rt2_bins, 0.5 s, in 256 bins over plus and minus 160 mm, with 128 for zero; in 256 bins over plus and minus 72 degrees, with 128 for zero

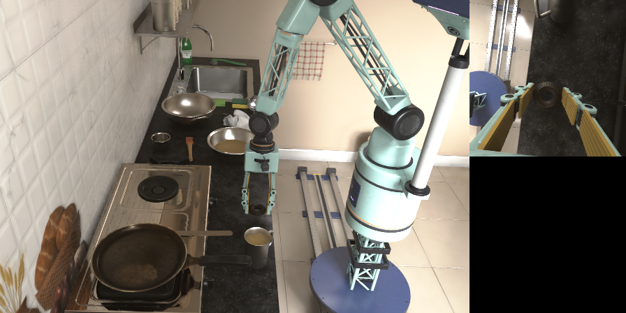R 560 227 54, 0 15 -99, 100 0 0, 67. Base. Camera 661 1488 1083, 0 -84 -54, -100 -2 4

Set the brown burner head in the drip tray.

0 178 126 197 128 128 113 172 128 128 128
